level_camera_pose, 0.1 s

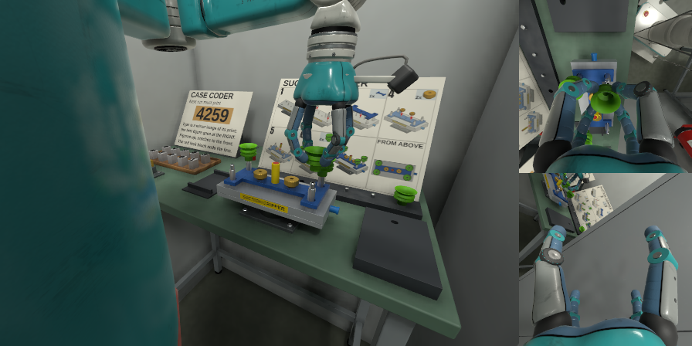R 424 -47 -132, -13 16 98, 97 -20 16, 126, tips 0 -73 123, 72 0 123, 0 72 123, -72 0 123. L 90 102 308, -1 100 0, 25 0 -97, 31, tips 0 21 122, 21 0 123, 0 -23 123, -23 0 123. Base. Head 59 23. Camera 253, 0 40 92, 100 0 0
R606488217487516598597480516126t500500500i500500500m500500500r500500500 L523525327499600500525500403031t500500500i500500500m500500500r500500500 B500500500 E500500

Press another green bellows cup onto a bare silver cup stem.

L522529327499600499525500403016t500489495i485500493m499517492r517500492
